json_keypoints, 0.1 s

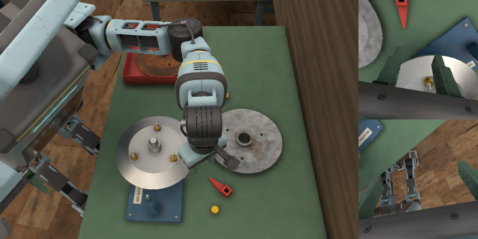R 354 -247 355, 0 0 -100, 0 -100 0, 110. L 572 78 174, -1 0 -100, -46 -89 0, 42. Base. Camera 712 -210 882, -31 45 -84, 87 49 -6
{"right": {"points": [354.2, -247.2, 475.3, 354.3, -182.3, 355.3, 354.3, -312.3, 355.3]}, "left": {"points": [573.0, 78.3, 294.3, 557.9, 50.8, 174.3, 586.9, 106.1, 174.2]}, "base": [0.0, 0.0, 0.000]}

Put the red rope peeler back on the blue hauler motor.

{"right": {"points": [354.3, -247.3, 475.2, 354.4, -182.3, 355.2, 354.4, -312.3, 355.2]}, "left": {"points": [617.6, 89.1, 257.3, 606.0, 60.7, 137.1, 630.0, 118.3, 137.4]}}
